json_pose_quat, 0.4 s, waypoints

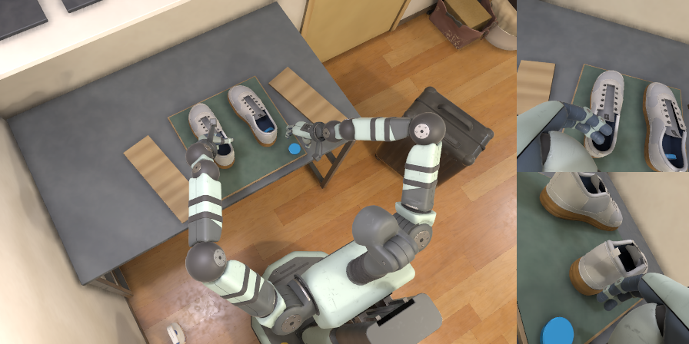R 526 -155 852, 0 -1 -100, 91 42 0, 62, tips 12 2 105, 20 76 105, 6 76 105, -8 34 55. L 583 108 1037, -1 -83 -56, -68 -40 61, 44, tips 13 -11 105, 20 -68 105, 5 -68 105, -8 -34 55. Base. Camera 89 365 2260, 27 -23 -94, -50 -86 6
{"right": {"position": [0.526, -0.155, 0.852], "rotation": [0.001, 0.537, 0.844, -0.003], "gripper": 0.062, "thumb": [0.012, 0.002, 0.105], "index": [0.020, 0.076, 0.105], "middle": [0.006, 0.076, 0.105], "ring": [-0.008, 0.034, 0.055]}, "left": {"position": [0.583, 0.108, 1.037], "rotation": [0.437, 0.821, -0.328, 0.167], "gripper": 0.044, "thumb": [0.013, -0.011, 0.105], "index": [0.020, -0.068, 0.105], "middle": [0.005, -0.068, 0.105], "ring": [-0.008, -0.034, 0.055]}, "base": [0.000, 0.000, 0.000]}

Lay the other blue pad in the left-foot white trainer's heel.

{"right": {"position": [0.527, -0.153, 0.783], "rotation": [0.000, 0.537, 0.844, -0.003], "gripper": 0.060, "thumb": [0.012, 0.003, 0.105], "index": [0.020, 0.075, 0.105], "middle": [0.005, 0.075, 0.105], "ring": [-0.009, 0.034, 0.056]}, "left": {"position": [0.584, 0.108, 1.037], "rotation": [0.438, 0.820, -0.328, 0.167], "index": [0.020, -0.067, 0.105], "ring": [-0.009, -0.033, 0.055]}}
